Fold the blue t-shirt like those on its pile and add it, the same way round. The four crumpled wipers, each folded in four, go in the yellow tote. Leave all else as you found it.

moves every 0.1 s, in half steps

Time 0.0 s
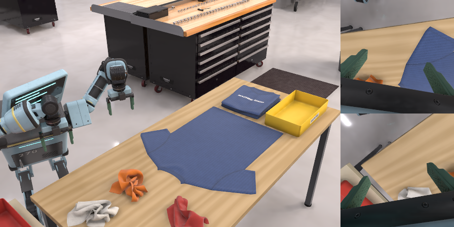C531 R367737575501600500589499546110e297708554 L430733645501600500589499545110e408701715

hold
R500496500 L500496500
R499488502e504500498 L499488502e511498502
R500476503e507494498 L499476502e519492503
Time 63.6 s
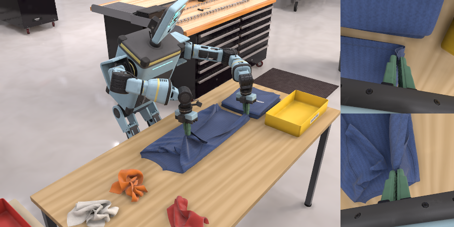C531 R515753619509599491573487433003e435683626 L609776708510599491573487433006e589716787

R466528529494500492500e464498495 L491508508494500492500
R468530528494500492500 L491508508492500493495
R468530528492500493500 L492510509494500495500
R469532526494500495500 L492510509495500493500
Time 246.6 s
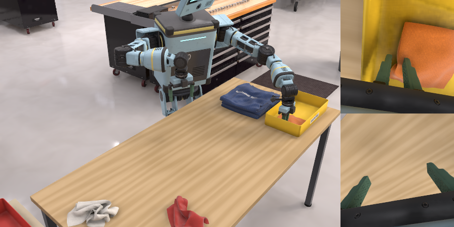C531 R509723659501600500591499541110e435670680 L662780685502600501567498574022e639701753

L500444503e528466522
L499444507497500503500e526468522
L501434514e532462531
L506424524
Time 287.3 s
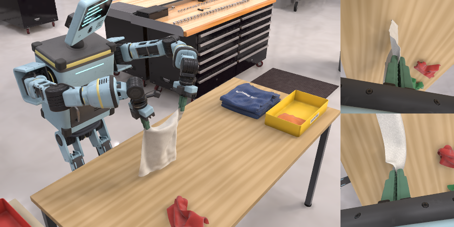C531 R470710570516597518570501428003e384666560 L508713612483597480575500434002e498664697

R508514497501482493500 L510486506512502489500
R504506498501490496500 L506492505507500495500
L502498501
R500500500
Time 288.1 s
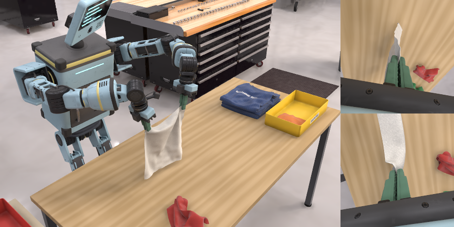C531 R471712569517597519574500433003e384668559 L509711613486598485575500434002e497660694

hold
hold
hold
hold
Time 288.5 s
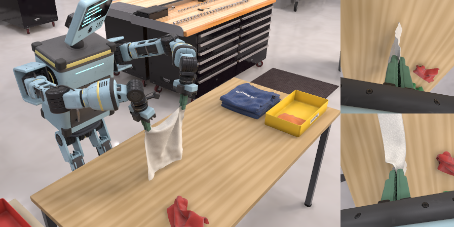C531 R471712569517597519574500433003e384668559 L509712613486598485575500434002e497660694

hold
hold
hold
hold
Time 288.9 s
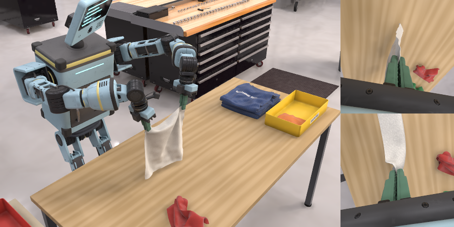C531 R471712569517597519574500433003e384668559 L509712613486598485575500434002e497660694

hold
hold
hold
hold
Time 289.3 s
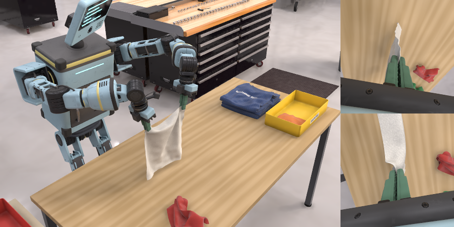C531 R471712569517597519574500433003e384668559 L509712613486598485575500434002e497660694

hold
hold
hold
hold
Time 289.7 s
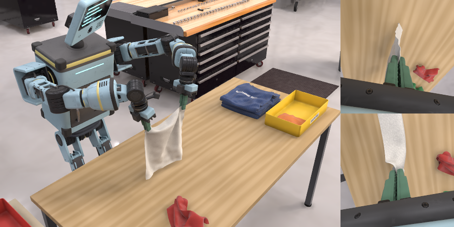C531 R471712569517597519574500433003e384668559 L509712613486598485575500434002e497660694

hold
hold
hold
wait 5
R493506508499500502500 L493506508501502498500
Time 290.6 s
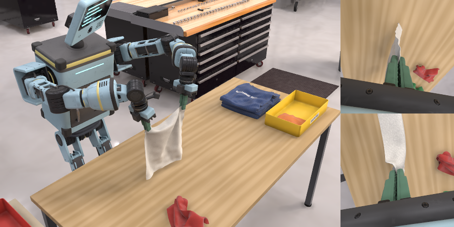C531 R471712569517597519574500433003e384668559 L509712613486598485575500434002e497660694

R484512515496498505500 L485514517503502497500
R473520522495498506500e485492490 L479522524504502495500
R468524525493500505500 L472526529505500494500
R465528528493500505500 L468528530505500494500
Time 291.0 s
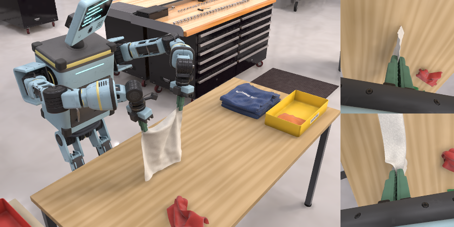C531 R466716574514598516575500433003e381667557 L505716617489599488574500433002e498661699

R465528528493500505500 L467528532502502494500
R465528528494500500500 L468530530500502494500e505498534
R468528528495500496500 L469530529497500495500
R468530528494500495500 L468530528495500496500
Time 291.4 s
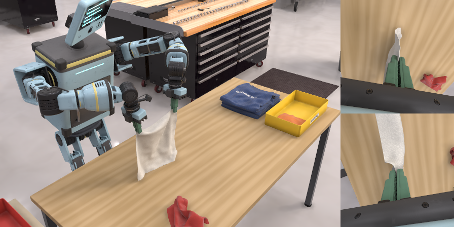C531 R459722580514598511575497433003e376668554 L498722624494599487574496433002e499661706

R468532528494500495500 L469532529495500496500
R468530528497500495500 L469532529495500496500
R468530528497500495500 L471530527495500496500
R468530528 L469530526495500496500
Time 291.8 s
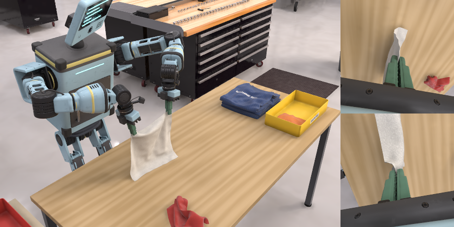C531 R452729586518598507574491433003e371669551 L492729630497599484574491433002e501663713

R468530528497500497500 L468532528e501504523
R469532526 L469534529498500499500
R468534528498500499500 L471532527497502497500
R469532526498498499500 L471532527
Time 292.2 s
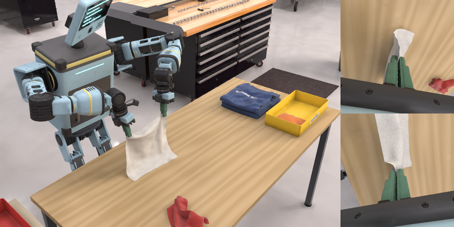C531 R445736592520598506574489434003e369671549 L485736636499598482573488433002e501665718

R469532526497500497500 L471532527497500497500
R468532528 L469534529
R468532528e494506498 L468532528
R466532526 L468532528
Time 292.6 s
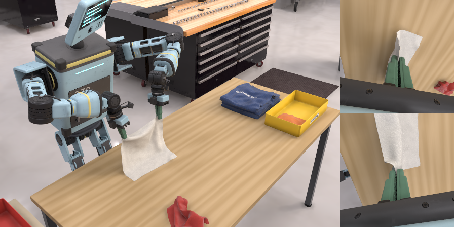C531 R439743598521598504574487434003e368674549 L478743642500598481573486433002e501668722

R468532528502498501500 L469532529502500501500
R466534529503498503500 L469536529503500503500
R466532529503500503500 L468534528503500503500e502510501
R466532529 L468532528503500503500
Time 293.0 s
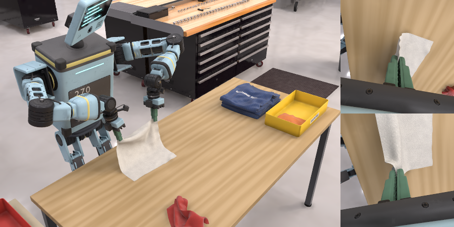C531 R432750604520598506574489434003e367677548 L472750648499598482574489433002e502671723

R468530528502500504500 L468530528503500503500
R473524522 L475526523
R481518515502500501500 L483518517502500501500
R491510508 L492510509
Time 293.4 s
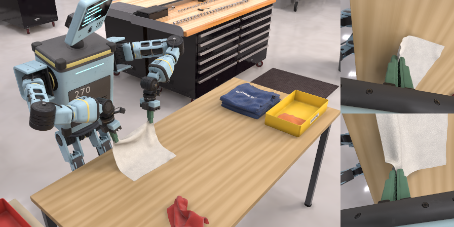C531 R426755609518598507574491434003e368681548 L466756653498599484574491433002e502674724

L497504503
hold
hold
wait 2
R505502494502500504500 L505500494505500504500
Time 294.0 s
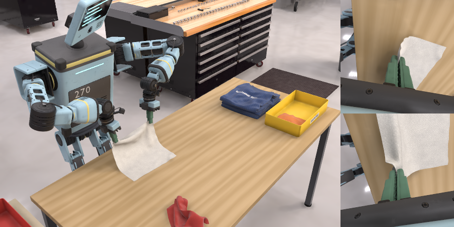C531 R426756609518598507574491434003e368681548 L466756653497599484574491433002e502674724

R511504488505500510500 L512502486509500508500
R517506483505500515500 L520506477513500509500
R521508479507500517500 L527510473516500512500
R522512474507500517500 L528510471518500513500
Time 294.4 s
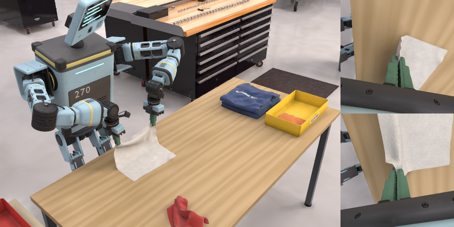C531 R429757605507599512575503434003e369682549 L471758648490599495574504433002e502674718

R522514474507500517500e517504507 L526512470516500512500
R521516476505500515500 L526514470514500512500e498506453
R522516474505500512500 L526514470512500513500
R522518474506500508500 L526516470511500512500
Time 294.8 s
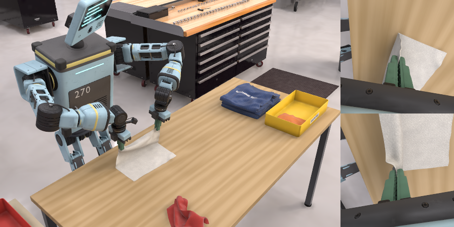C531 R434761599497599517574513434003e373683551 L476760642480598505573518434002e502676708

R521522476508500507500 L525522471511500509500
R520522477505500507500 L527524473509500508500
R520524477505500507500 L527522473508500509500
R520526477505500507500 L525524474508500509500
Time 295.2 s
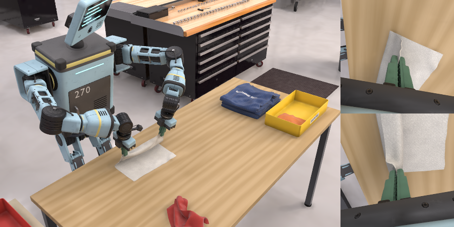C531 R438766594492597521573520435003e375688553 L482765636473596512571528436002e501681700

R520526477506500505500 L524526473508500509500
R519526479506500505500 L522528474508500509500
R517528480505500507500 L520528477509500508500
R516528482505500507500 L519528479509500508500
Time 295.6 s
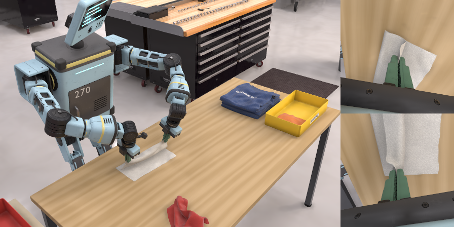C531 R442772590487596525572526436003e379693555 L487771630467593518569537438002e498688691

R516528485506500505500 L520528477506500508500
R515530483506500505500 L519530479506500508500
R515532486505500507500 L516530482509500508500
R511530488503500505500 L511530488508500507500e475528456
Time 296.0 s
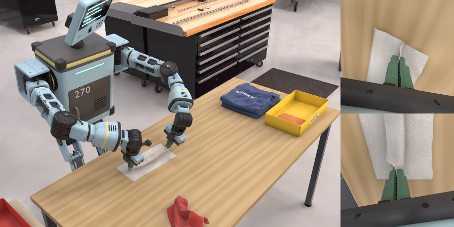C531 R445778586482594529571533437003e383699559 L490778626461589523566545440002e493696681

R507528492 L507530492e481522470
R504522495502502501500 L504522495502500501500e486518482
R502518501 L501516498502500501500e491516486
R500510500 L501510498e495508493
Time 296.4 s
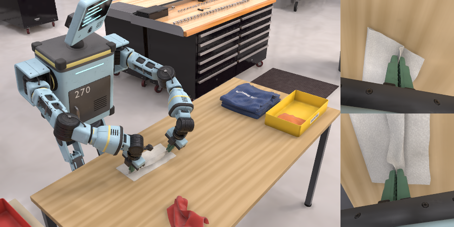C531 R446783586482593531570534437003e385702562 L491782626460588525566547441002e489700676

hold
hold
hold
R500500500500500500523 L499500502500500500522
hold
